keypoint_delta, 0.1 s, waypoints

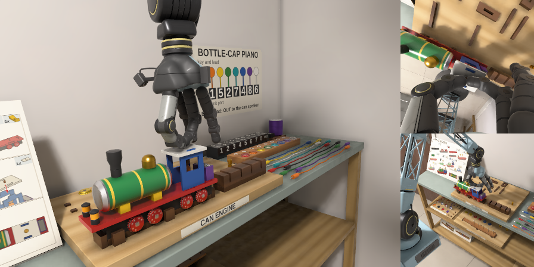R -41 124 537, 0 100 -3, 43 2 90, 0, tips 0 -14 158, 30 100 174, 0 7 160, -30 101 173. Camera 280, -1 19 98, 100 6 0

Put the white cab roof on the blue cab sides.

R500500498498500500501500508t500498500i500503498m500503500r500503498
